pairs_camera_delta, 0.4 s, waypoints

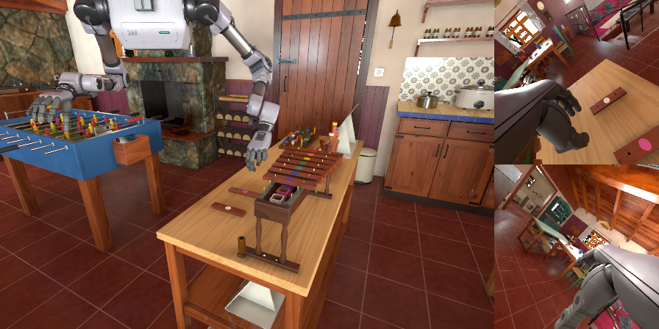R -642 -137 885, 0 99 -13, 13 -13 -98, 96, tips 15 -12 123, 26 105 124, 5 106 125, -16 106 122, -40 102 103. L 32 4 1043, 1 92 38, 47 -35 82, 40, tips 15 -19 124, 23 -74 125, 5 -74 125, -11 -40 66, -27 -38 59. Base. Camera 574, -1 -92 -38

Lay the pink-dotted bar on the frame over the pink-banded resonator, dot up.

R: position x=+0 y=+0 z=+0 thumb thumb_x=+0 thumb_y=+0 thumb_z=+0 ring ring_x=+0 ring_y=+0 ring_z=+0 | L: position x=-40 y=+81 z=+126 rotation rx=-0.1 ry=-0.8 rz=+0.4 grip=+1 thumb thumb_x=+0 thumb_y=+0 thumb_z=+0 index index_x=+0 index_y=+1 index_z=+0 middle middle_x=+0 middle_y=+0 middle_z=+0 ring ring_x=+0 ring_y=+0 ring_z=+0 little little_x=+0 little_y=+0 little_z=+0 | base forward=+0 left=+0 turn_left=+0.0
